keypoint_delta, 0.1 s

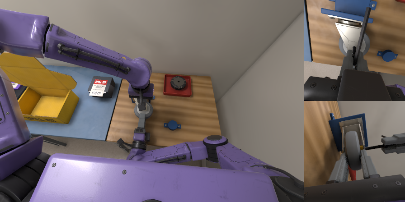R -46 591 240, 9 0 100, 0 -100 0, 31. L -42 506 283, -1 100 3, 100 1 -9, 12. Base. Head 5 60. Camera 659, 0 87 50, 100 0 0

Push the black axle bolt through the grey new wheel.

R500500500500470500500530501 L500509500488500501511500499 B500500500
